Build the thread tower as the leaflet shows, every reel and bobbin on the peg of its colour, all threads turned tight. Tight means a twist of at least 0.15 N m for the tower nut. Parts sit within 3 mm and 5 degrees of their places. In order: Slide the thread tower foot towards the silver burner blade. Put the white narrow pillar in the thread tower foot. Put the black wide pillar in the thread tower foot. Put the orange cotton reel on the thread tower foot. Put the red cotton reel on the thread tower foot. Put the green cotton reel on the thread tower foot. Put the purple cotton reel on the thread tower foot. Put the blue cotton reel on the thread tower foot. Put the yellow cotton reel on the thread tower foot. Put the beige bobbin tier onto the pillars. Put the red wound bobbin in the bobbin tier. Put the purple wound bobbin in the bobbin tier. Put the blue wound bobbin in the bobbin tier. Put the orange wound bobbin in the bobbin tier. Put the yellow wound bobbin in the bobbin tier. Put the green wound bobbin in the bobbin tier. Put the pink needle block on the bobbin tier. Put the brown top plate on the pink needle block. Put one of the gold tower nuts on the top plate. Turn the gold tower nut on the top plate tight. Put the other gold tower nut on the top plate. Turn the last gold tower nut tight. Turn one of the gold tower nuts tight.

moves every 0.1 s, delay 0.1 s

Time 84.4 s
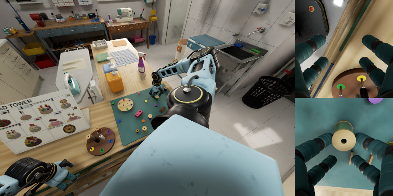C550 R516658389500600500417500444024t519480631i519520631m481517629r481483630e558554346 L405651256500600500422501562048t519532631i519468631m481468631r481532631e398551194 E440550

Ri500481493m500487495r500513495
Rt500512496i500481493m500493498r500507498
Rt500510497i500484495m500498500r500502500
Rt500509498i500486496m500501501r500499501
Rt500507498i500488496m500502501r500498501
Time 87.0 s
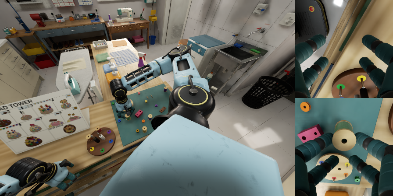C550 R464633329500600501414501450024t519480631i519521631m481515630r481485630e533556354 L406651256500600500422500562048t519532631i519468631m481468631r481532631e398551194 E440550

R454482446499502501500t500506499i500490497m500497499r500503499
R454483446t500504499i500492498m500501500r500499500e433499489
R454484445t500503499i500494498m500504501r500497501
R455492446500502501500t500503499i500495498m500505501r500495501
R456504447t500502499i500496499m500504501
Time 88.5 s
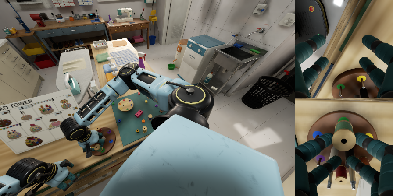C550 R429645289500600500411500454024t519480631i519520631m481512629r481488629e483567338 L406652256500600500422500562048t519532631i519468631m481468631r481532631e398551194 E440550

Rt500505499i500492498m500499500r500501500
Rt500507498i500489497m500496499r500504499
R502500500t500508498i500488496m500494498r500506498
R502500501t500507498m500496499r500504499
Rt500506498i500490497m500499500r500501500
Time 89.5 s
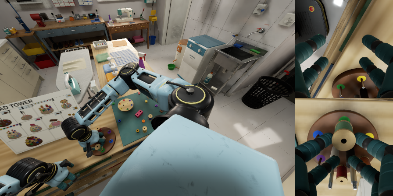C550 R430646289500600500411500454024t519480631i519520631m481514630r481486630e484567338 L406652256500600500422500562048t519532631i519468631m481468631r481532631e398551194 E440550

R500503499t500506499i500490497m500497499r500503499
R500507499m500496499r500504499
R500510499
R501512499501500499500t500505499i500492498m500501500r500499500
R501516499t500504499i500494498m500503501r500497501
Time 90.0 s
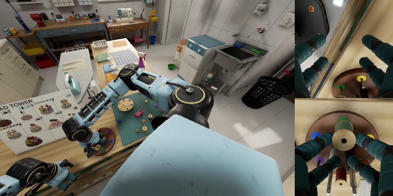C550 R429648289500600500411500454024t519480631i519520631m481512629r481488629e484568338 L406652256500600500422500562048t519532631i519468631m481468631r481532631e398551194 E440550

R501520499500500500500t500503499i500495499m500504501r500496501
R501520500t500502499i500496499m500504501r500496501
R501516500
R501510500i500496499
Rt500504499i500493498m500499500r500501500
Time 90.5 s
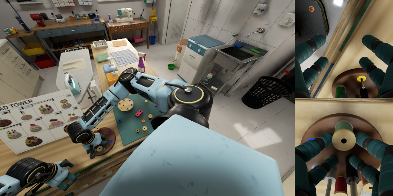C550 R429655289500600500411500454025t519480631i519521631m481516630r481484630e483572336 L406652256500600500422500562048t519532631i519468631m481468631r481532631e398551194 E440550

Rt500506498i500490497m500495498r500505498
Rt500507498i500489496m500494498r500506498
Ri500490497
hold
Rt500503499i500495499m500501500r500499500
Rt500499500i500501500
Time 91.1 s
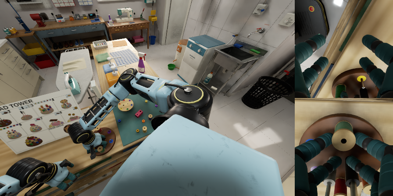C550 R429656289500600500411500454025t519480631i519520631m481512628r481488628e483573336 L406652256501600500422500562048t519532631i519468631m481468631r481532631e398551194 E440550

Rt500498500i500502500m500504501r500496501
Rt500496500i500504500m500506501r500494501
Rt500493500i500507500m500511501r500489501
Rt500495500i500505500m500511502r500489502
R501493500m500509502r500491502
R502483499m500506501r500494501
R501468499
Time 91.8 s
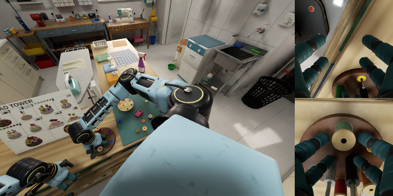C550 R429656289500600500411500454038t519473631i519527631m481523630r481477630e483573336 L406652256501600500422500562048t519532631i519468631m481468631r481532631e399551194 E440550

R501455500
R504446504e505474512
R511441511m500501500r500499500e512470517
R522448523e525472523
R534463537e542478529
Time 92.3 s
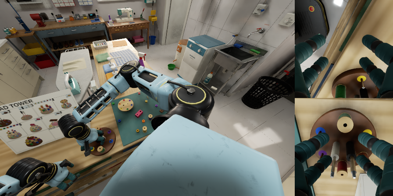C550 R430638290499600500411500454038t519473631i519527631m481526631r481474631e485564340 L406652256501600500422501562048t519532631i519468631m481468631r481532631e399551194 E440550

R543481548
R548496554
R550505555
R550509555
R550510555
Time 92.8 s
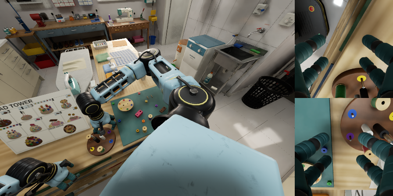C550 R446630308499600500411499454038t519473631i519527631m481527631r481473631e507558352 L406652256501600500422500562048t519532631i519468631m481468631r481532631e398551194 E440550

R550511555
R551511555
R550511555
R550511555
R550511555
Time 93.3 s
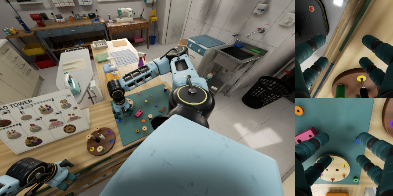C550 R465634331499600499411499454038t519473631i519527631m481527631r481473631e536557353 L406652256501600500422500562048t519532631i519468631m481468631r481532631e398551194 E440550

R550510555
R549510554
R549510554
R549510554
R549510554e523497487
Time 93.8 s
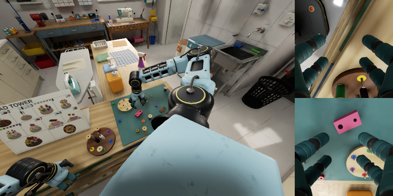C550 R485639354500600499411499454038t519473631i519527631m481527631r481473631e555554347 L405652256500600500422500562048t519532631i519468631m481468631r481532631e398551194 E440550

R549510554e519499489 Le499502500
R549510554
R549509554
R549510554
R549510554
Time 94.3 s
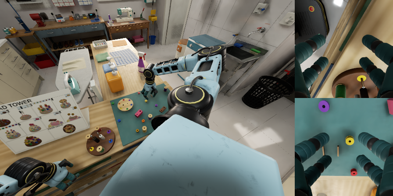C550 R505642377500600499411499454038t519473631i519527631m481527631r481473631e563552343 L405650256500600500422500562048t519532631i519468631m481468631r481532631e398551194 E440550

R549510554
R548510554
R548510554
R548510554
R544509550e466512517
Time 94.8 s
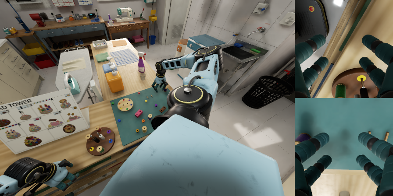C550 R525647400500600499411499454038t519473631i519527631m481527631r481473631e560553344 L405650256500600500422500562048t519532631i519468631m481468631r481532631e398551194 E440550

R536507541e464513517
R524504529e468511512
R512501516
hold
hold
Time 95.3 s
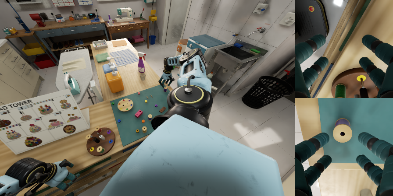C550 R539651416500600499411499454038t519473631i519527631m481527631r481473631e548558349 L405651255500600500422500562048t519532631i519468631m481468631r481532631e398551193 E440550

hold
hold
hold
hold
R500498497
hold
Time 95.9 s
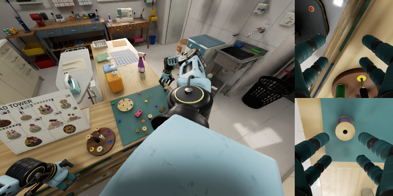C550 R539651417500600500411500454038t519473631i519527631m481527631r481473631e548559350 L405651255500600500422501562048t519532631i519468631m481468631r481532631e398551194 E440550

R500498497
hold
hold
R499506497
R499513497
R499519497
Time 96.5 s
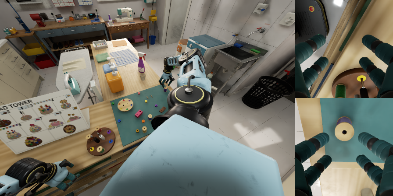C550 R538651416500600500411500454038t519473631i519527631m481527631r481473631e548559350 L405651255500600500422500562048t519532631i519468631m481468631r481532631e398551194 E440550

R499519498501500500500
R500513498
R500506498
hold
Rt500505500i500495500m500496500r500504500
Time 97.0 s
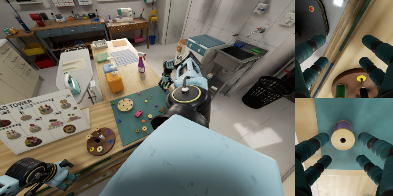C550 R538658416500600500411500454038t519473631i519527631m481527631r481473631e544562350 L405651255500600500422501562048t519532631i519468631m481468631r481532631e398551194 E440550

hold
Rt500505500i500495500m500496500r500504500
Rt500505500i500495500m500496500r500504500
Ri500496500m500496500r500504500
Rt500501500i500499500m500496500r500504500
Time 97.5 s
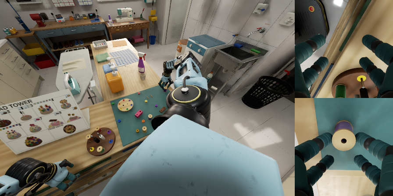C550 R538658416500600501411500454027t519479631i519522631m481523631r481477631e544562351 L405651255500600500422500562048t519532631i519468631m481468631r481532631e398551194 E440550

Rt500504498i500492497m500494498r500505498
Rt500509497i500484495m500488496r500512496
Rt500513495i500480492m500484494r500516494
hold
Rt500514496i500480493m500491497r500509497
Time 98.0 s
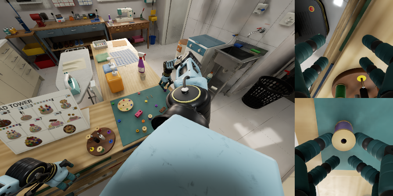C550 R538658416500600501411500454023t519480631i519520631m481511628r481489628e544562351 L405651255500600500422500562048t519532631i519468631m481468631r481532631e398551194 E440550

Rt500512497i500482494m500498500r500502500
Rt500510498i500484495m500501501r500499501
Rt500507498i500487496m500503501r500497501
Rt500505498i500490497m500506502r500494502
R499494497t500504499i500493498m500508503r500492503
R495487494t500503499i500494498m500508502r500492502
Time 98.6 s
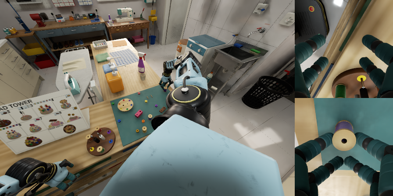C550 R538658416500600501411500454023t519481631i519520631m481509627r481491627e544562351 L405651255500600500422500562048t519532631i519468631m481468631r481532631e398551194 E440550

R486482484500501500500r500495502
R472481471500503500500t500505499i500493498m500502500r500498500
R460483460500504500500t500507498i500489497m500496499r500503499
R452486454500504501500t500509497i500486495m500492497r500507497
R449489452500504501500t500509497i500485495r500507498
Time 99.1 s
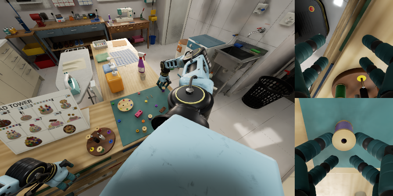C550 R531653409501600501410501456024t519480631i519520631m481516629r481484629e553556348 L405651255500600500422501562048t519532631i519468631m481468631r481532631e398551194 E440550

R449491451500504500500i500486496m500496499
R448492451499504500500t500508498i500487496m500500501r500501500
R448493450499504500500t500507498i500488497m500502501r500498501
R449493450499505501500t500506498i500490497m500503501r500496501
R449494450499505501500t500505499i500492498m500505502r500495502
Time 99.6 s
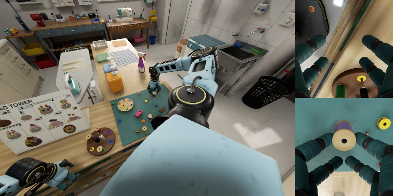C550 R510649390501600501408501461023t519481631i519520631m481510628r481490628e558554346 L405651256500600500422501562048t519532631i519468631m481468631r481532631e398551194 E440550

R449494450499505501500t500504499i500493498m500505502r500495502
R449494450499504500500
R449494450499504500500
R450494450499504500500
R450493450500504501500e466503513
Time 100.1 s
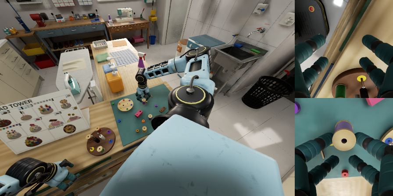C550 R489647370501600501406501467024t519480631i519520631m481515630r481485630e552555349 L405651256500600500422500562048t519532631i519468631m481468631r481532631e398551194 E440550

R449493451500504501500e461503512
R449493451500504501500e455500512
R450493451499504500500e451502510
R450493451499505500500
R450493451500505500500
